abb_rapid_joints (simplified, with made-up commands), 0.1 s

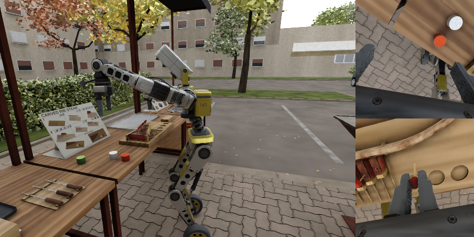R joints 84 66 -67 130 -80 106 84, 323 -248 192, 0 -1 -100, -33 -94 1, 11. L joints 121 58 -98 71 -80 113 -166, 465 419 322, 0 0 -100, 0 -100 0, 110. Torso joints 395. Base. Camera 152 1340 518, -4 -97 -26, -100 4 -1
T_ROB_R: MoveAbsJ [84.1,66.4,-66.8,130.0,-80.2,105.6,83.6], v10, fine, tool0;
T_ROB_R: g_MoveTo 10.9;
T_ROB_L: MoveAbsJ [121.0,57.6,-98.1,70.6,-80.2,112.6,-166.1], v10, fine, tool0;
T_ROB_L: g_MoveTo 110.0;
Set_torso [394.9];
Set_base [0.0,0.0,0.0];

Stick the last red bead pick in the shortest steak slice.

T_ROB_R: MoveAbsJ [86.3,53.2,-70.2,127.1,-81.6,104.7,93.8], v600, fine, tool0;
T_ROB_R: g_MoveTo 7.5;
T_ROB_L: MoveAbsJ [121.2,57.4,-98.0,70.3,-80.2,112.9,-166.2], v20, fine, tool0;
Set_torso [392.9];
